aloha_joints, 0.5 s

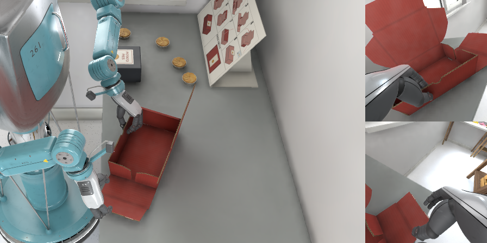R joints -5 12 -4 126 0 -98 89, 366 -248 903, 19 47 -86, 30 -86 -41, 60, tips 16 9 124, 21 85 125, 4 84 125. L joints 32 31 -83 109 -4 -62 91, 344 32 827, -1 -27 -96, -100 8 -1, 0, tips 14 -40 124, 19 -51 124, 5 -53 123. Torso joints 407. Base. Camera 567 -756 1956, -4 61 -79, 97 20 11
[0.561, 0.542, -1.453, 1.905, -0.074, -1.090, 1.586, 0.00, 0.014, -0.040, 0.124, 0.019, -0.051, 0.124, 0.005, -0.053, 0.123, -0.090, 0.205, -0.073, 2.205, 0.005, -1.713, 1.551, 0.63, 0.016, 0.009, 0.124, 0.021, 0.085, 0.125, 0.004, 0.084, 0.125, 0.407, 0.000, 0.000, 0.000]

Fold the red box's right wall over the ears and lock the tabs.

[0.569, 0.531, -1.462, 1.870, -0.057, -1.070, 1.570, 0.00, 0.018, -0.065, 0.113, 0.020, -0.037, 0.117, 0.005, -0.048, 0.121, -0.021, 0.212, -0.099, 1.950, 0.042, -1.699, 1.815, 0.63, 0.015, 0.009, 0.125, 0.021, 0.085, 0.125, 0.004, 0.084, 0.125, 0.407, 0.000, 0.000, 0.000]
